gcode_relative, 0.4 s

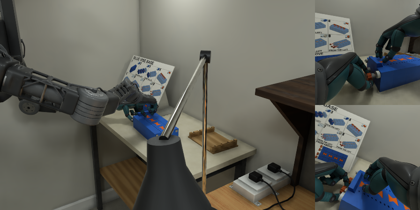R 634 66 78, 15 28 -95, 96 20 21, 19, tips 15 31 124, 24 64 125, 6 64 125, -10 40 66. L 600 124 25, 37 -58 -73, -93 -16 -34, 12, tips 15 -27 124, 16 -64 124, 7 -44 64, -10 -43 56. Base. Camera 271 -1178 595, 29 89 -34, 95 -31 0

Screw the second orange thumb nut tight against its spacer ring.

T1 G91 G1 X0.0 Y0.0 Z0.0 A0.0 B0.0 C0.0 S38.8
T2 G91 G1 X1.8 Y0.5 Z-1.3 A-4.4 B23.2 C-0.8 S10.4
T2 M100 (index) -0.2 1.3 -0.6
